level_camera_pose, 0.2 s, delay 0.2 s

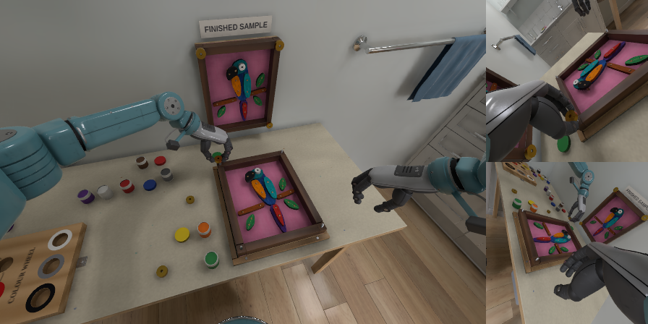R 293 410 236, 0 100 0, -76 0 65, 27, tips 15 26 125, 24 67 126, 6 68 125. L -80 468 429, 1 100 -2, -96 1 -28, 19, tips 15 -30 124, 23 -63 125, 6 -63 125. Base. Head 0 49. Camera 555, 0 75 66, 100 0 0
R573602309500600500424500565027t500500500i500500500m500500500 L480617357501600498404501472019t500500500i500500500m500500500 B500500500 E500500

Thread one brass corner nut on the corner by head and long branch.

Rt500499500 L481620358501600499403501474004t500491498i500504498m500505498
